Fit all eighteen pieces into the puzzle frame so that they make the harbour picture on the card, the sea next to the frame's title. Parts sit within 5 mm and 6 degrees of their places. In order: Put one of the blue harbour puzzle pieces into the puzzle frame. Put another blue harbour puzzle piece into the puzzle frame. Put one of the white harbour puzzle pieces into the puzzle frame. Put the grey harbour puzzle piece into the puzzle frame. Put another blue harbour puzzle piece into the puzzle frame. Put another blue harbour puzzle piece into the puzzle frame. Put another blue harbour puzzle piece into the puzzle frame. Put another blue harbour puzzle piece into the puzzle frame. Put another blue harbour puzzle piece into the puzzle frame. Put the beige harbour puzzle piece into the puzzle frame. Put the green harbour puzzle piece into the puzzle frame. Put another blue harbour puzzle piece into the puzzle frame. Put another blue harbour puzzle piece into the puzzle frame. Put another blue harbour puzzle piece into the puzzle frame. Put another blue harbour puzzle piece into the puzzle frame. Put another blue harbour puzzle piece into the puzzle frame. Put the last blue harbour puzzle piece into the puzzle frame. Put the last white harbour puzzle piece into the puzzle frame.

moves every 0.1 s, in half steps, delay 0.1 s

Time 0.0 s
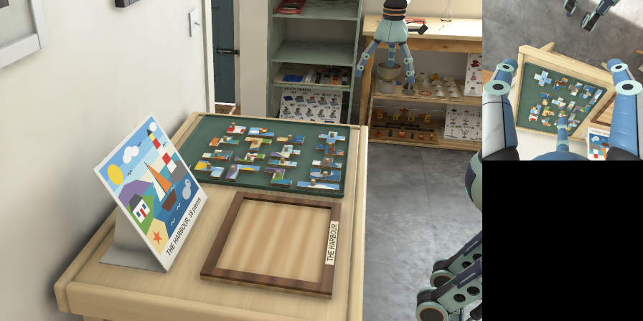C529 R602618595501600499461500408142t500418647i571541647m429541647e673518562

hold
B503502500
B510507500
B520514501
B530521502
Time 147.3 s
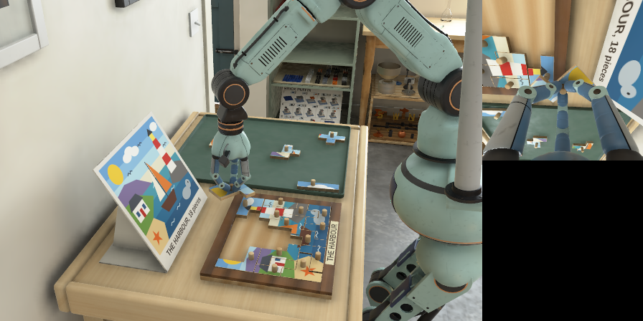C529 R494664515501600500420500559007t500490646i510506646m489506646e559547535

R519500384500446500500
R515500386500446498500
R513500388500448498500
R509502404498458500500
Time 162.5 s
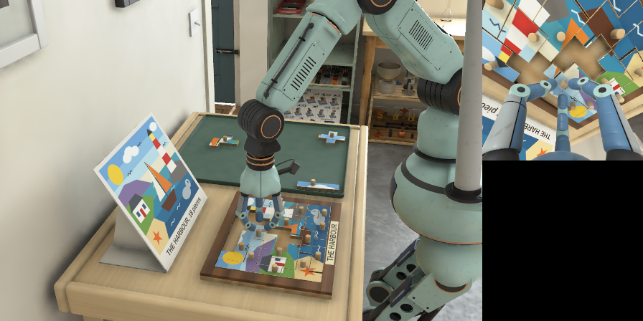C529 R510668487501600500500500400022t500481646i517510647m483510646e564547519

R535484552500514500500
R549492571500518500500
R557498587500522500500
R561498593500524500500
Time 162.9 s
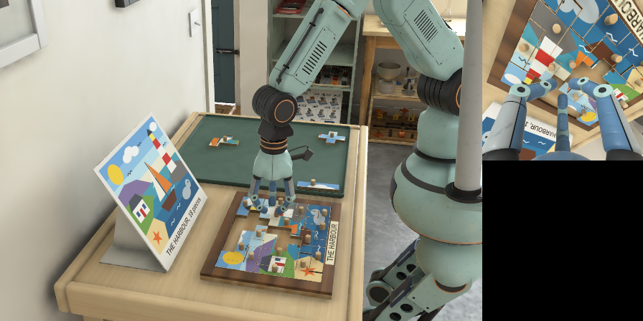C529 R518665500500600499488500401022t500481646i517510647m483510646e569539526

R563500595502524498500
R563500593502524498500
R561500591500524498500
R563500593500524500500
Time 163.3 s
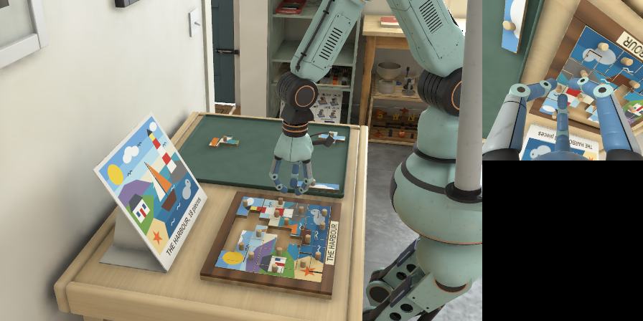C529 R532665520500600499470499405022t500481646i517510647m483510646e578532537

R561502593502522500500
R553504579502520498500
R541508562502516498500
R526514540502510498500
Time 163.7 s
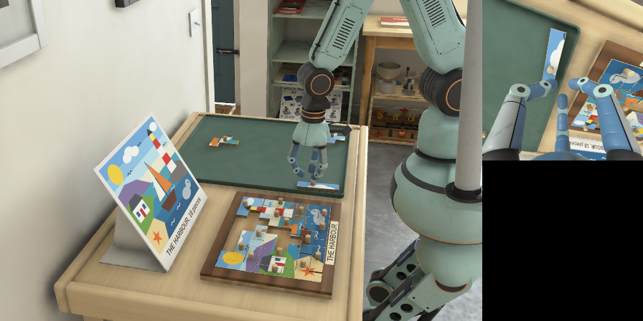C529 R544666538500600499455499411022t500481646i517510647m483510646e586527546

R514516524502506500500
R506516510
R502512504
R500506500
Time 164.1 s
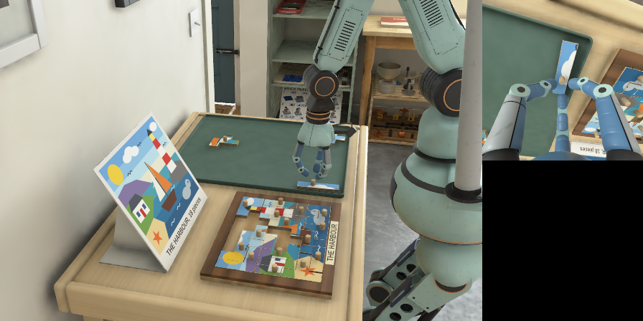C529 R547669543500600499452500412022t500481646i517510647m483510646e585527548

R500502500
hold
hold
R498514500
R498526500500500498500
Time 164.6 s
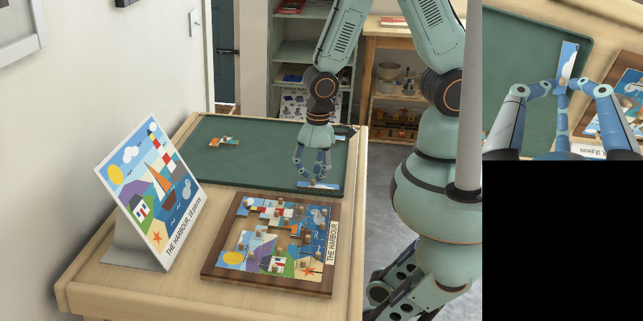C529 R547670543500600500452500412022t500481646i517510647m483510646e584528548

R498528500
R500522500
R502512500
hold
